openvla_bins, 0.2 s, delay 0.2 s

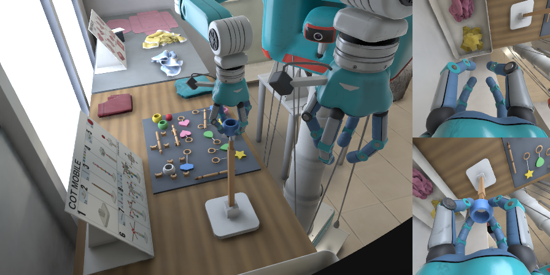R 59 -29 709, 6 78 62, 85 -36 38, 37, tips 0 -25 122, 25 0 123, 0 25 123, -25 0 123. L 180 14 411, 6 78 62, -73 -39 56, 30, tips 0 22 123, 22 0 123, 0 -22 123, -22 0 123. Base. Camera 771, -6 -78 -62

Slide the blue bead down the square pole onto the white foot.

129 138 136 128 128 128 46 128 127 128 130 128 129 128 129 129 126 128 129 128 128 128 128 128 128 61 128 128 128 128 128 128 128 128 128 128 128 128 128 128 128
